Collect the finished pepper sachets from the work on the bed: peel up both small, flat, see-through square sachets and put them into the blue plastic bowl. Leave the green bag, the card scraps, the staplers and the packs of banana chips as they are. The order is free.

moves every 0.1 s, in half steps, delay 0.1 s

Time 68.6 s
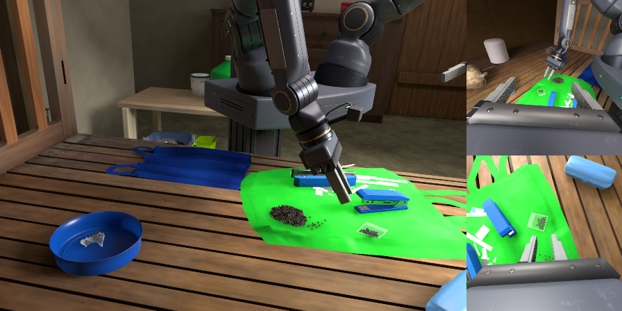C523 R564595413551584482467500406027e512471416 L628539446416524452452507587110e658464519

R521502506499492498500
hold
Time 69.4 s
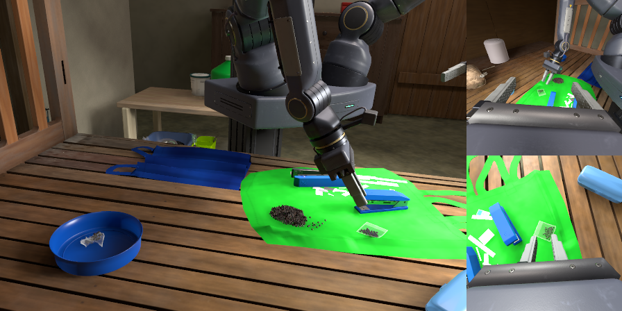C523 R572597414553583485474500403027e518474414 L628539446416524452452507587110e658463519

R542564488e563562481
R525548492
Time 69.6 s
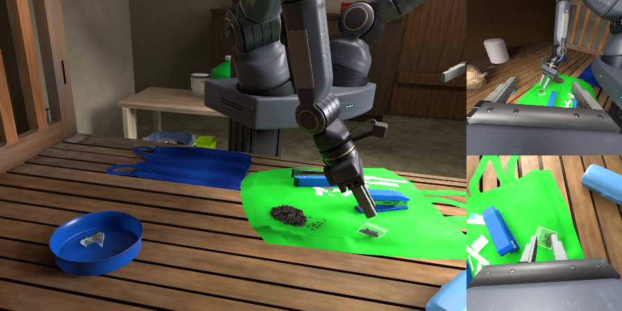C523 R577604412553583485474500403027e525480412 L628539446416524452452507587110e658464519

R507528499500502500495
R498512501
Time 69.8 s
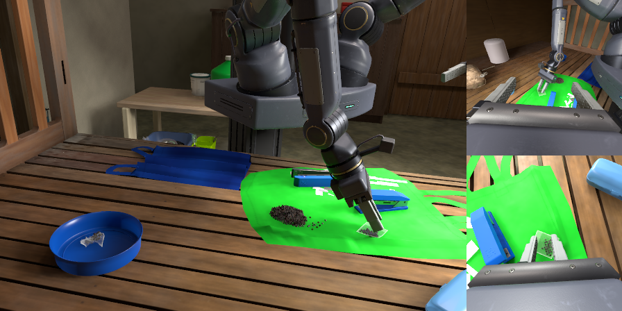C523 R580610411553583485474500403027e529485410 L628539446416524452452507587110e658464519

R500508500
R500504500
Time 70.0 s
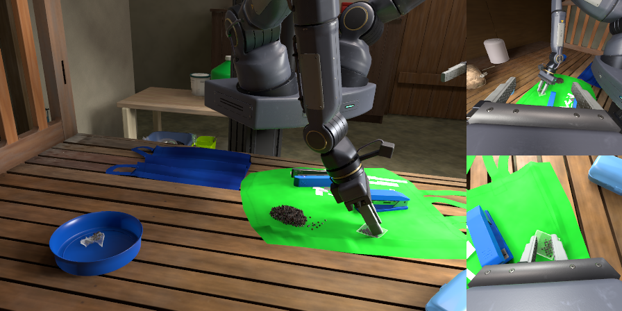C523 R580611411553583485473500404027e530487410 L628539446416524452452507587110e658463519

hold
R498502501500500500495
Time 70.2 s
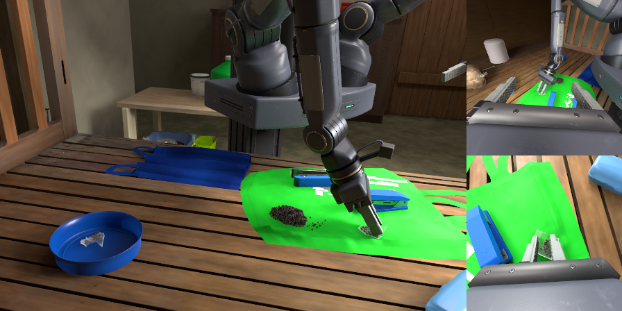C523 R580611411553583485473500404022e530487410 L628539446416524452452507587110e658463519

hold
R498502501500500500495
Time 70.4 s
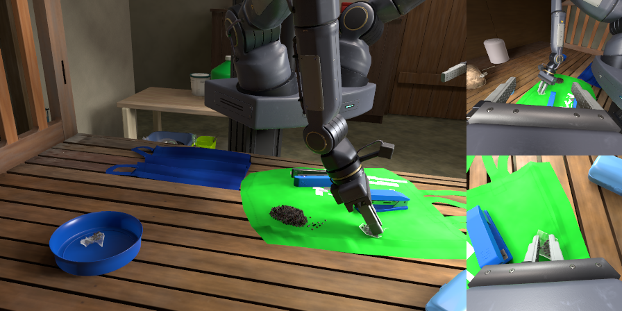C523 R580611411554583485473500404018e530487410 L628539446416524452452507587110e658464519

hold
R498502501500500500496
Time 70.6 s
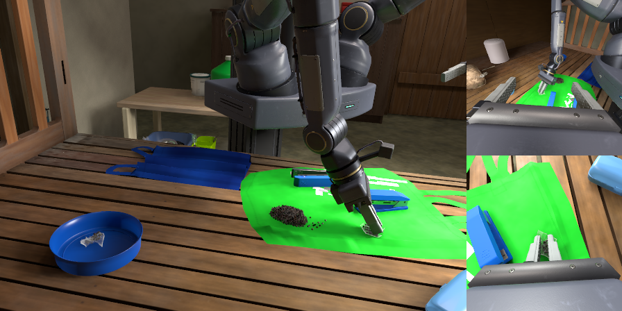C523 R580611411554583485473500404013e530487410 L628539446416524452452507587110e658464519

hold
R498502501501500502497
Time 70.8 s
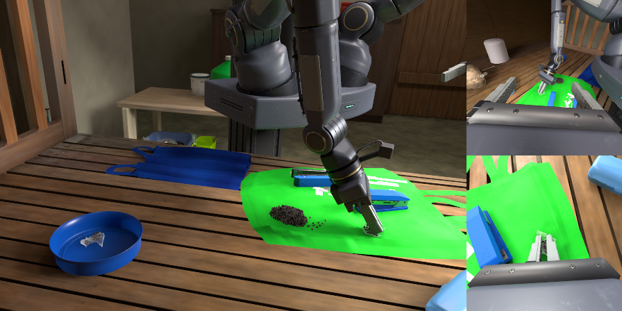C523 R580611411554583485473500404008e530487410 L628539446416524452452507587110e658464519

hold
R498494501500500500497
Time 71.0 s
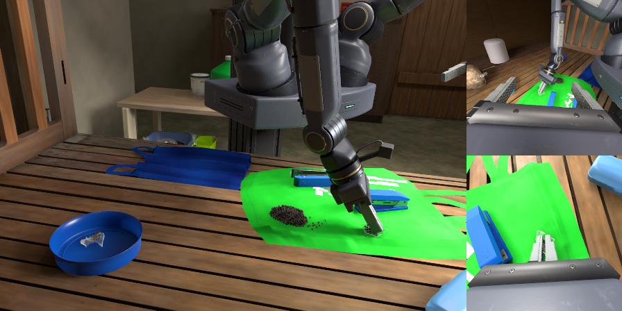C523 R580611411554583485473500404003e530487410 L628539446416524452452507587110e658464519

R497482503
R496454501
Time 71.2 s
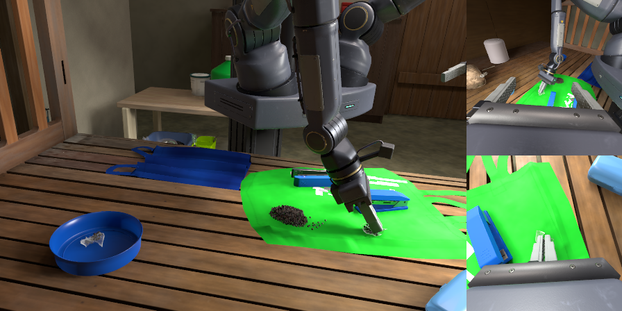C523 R580611411554583485473500404003e530487410 L628539446416524452452507587110e658464519

R493430501500498500505
R489426499e475430532
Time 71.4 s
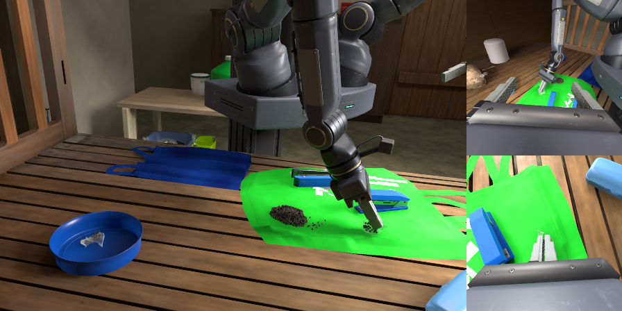C523 R580607411554583485473500404003e529483411 L628539446416524452452507587110e658464519

R486442499e475444526
R490464501e480468517
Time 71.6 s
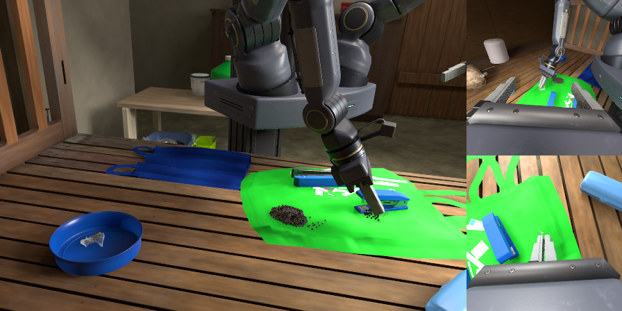C523 R579601411554583485474500404003e526475414 L628539446416524452452507587110e658464519

Re490492503
hold
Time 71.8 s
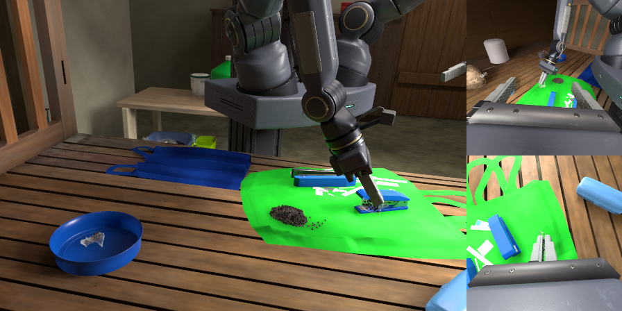C523 R577595411554583485474500403003e524471417 L628539446416524452452507587110e658464519

hold
hold
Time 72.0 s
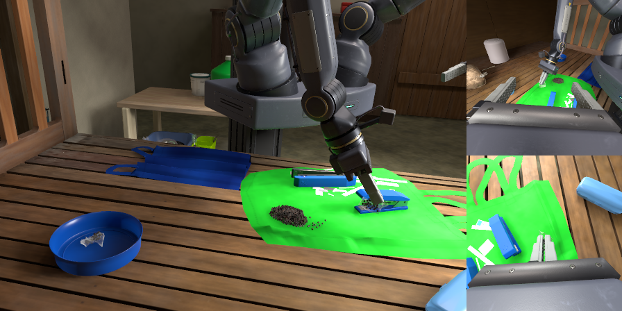C523 R577595411554583485474500403003e523471416 L628539446416524452452507587110e658463519

hold
R476490494500510500500
R449480486500518503500
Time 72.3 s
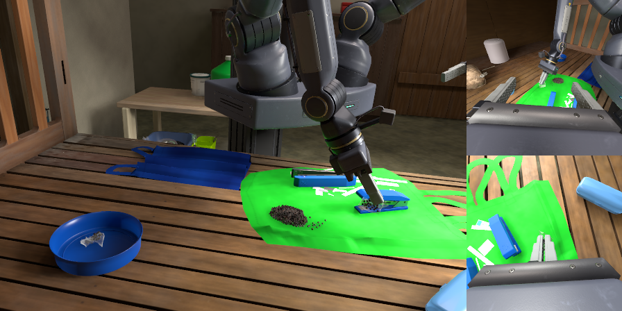C523 R577595411554583485474500403003e523471416 L628539446416524452452507587110e658464519

R421472478500526503500
R403472475500534503500
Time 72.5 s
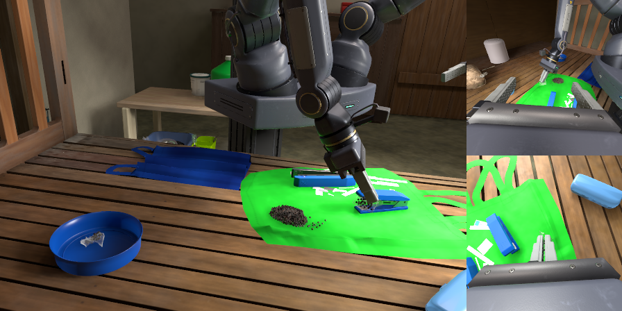C523 R574594410553583483470500405003e521469418 L628539446416524452452507587110e658464519

R393474476500536503500
R390478476500536503500e434472525
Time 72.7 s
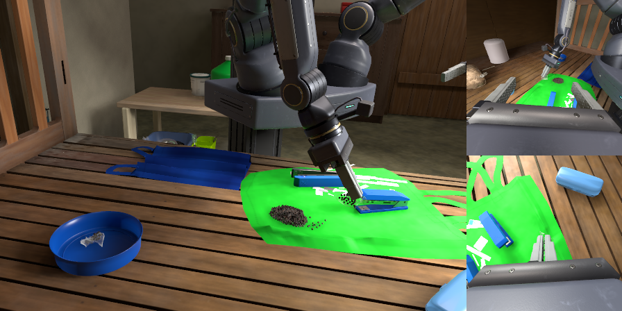C523 R562590407549584476457499410003e515465420 L628539446416524452452507587110e658464519

R389480474500538503500e433476526
R390482476500538503500
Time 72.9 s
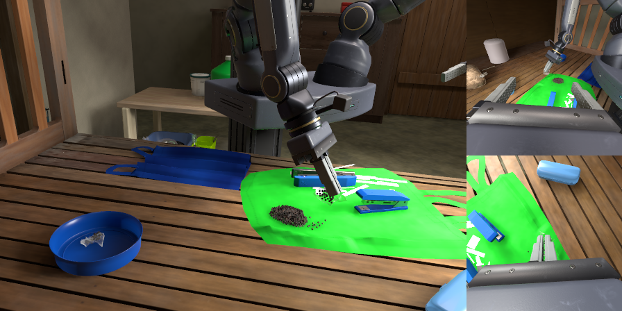C523 R551588404544584470445499416003e508461423 L628539446416524452452507587110e658464519

R388484477500536503500
R387488478498536501500
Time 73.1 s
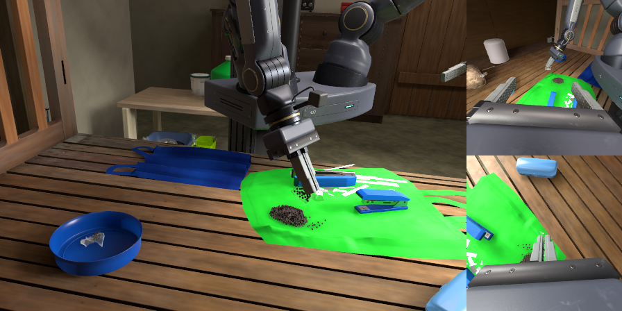C523 R539586402539585464434498425003e502459426 L628539446416524452452507587110e658464519

R386490477498538501500
R388492477500536500500
